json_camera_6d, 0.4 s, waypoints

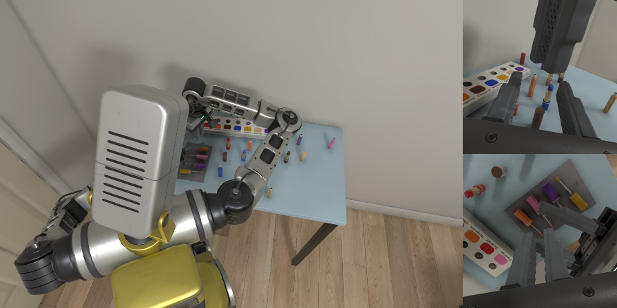R -116 -72 1015, -3 54 84, -56 69 -47, 11. L -116 -51 1047, 94 -26 21, 33 79 -51, 40. Base. Camera 999, 3 -55 -84
{"right": {"position": [-0.116, -0.072, 1.015], "rotation": [0.831, 0.481, -0.281, -0.556, 0.687, -0.468], "gripper": 0.011}, "left": {"position": [-0.116, -0.051, 1.047], "rotation": [0.030, -0.550, -0.835, 0.331, 0.793, -0.511], "gripper": 0.040}, "base": [0.000, 0.000, 0.000]}

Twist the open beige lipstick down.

{"right": {"position": [-0.116, -0.074, 1.014], "rotation": [0.830, 0.483, -0.279, -0.557, 0.685, -0.469], "gripper": 0.030}, "left": {"position": [-0.116, -0.052, 1.046], "rotation": [0.031, -0.548, -0.836, 0.331, 0.795, -0.509], "gripper": 0.040}, "base": [0.000, 0.000, 0.000]}
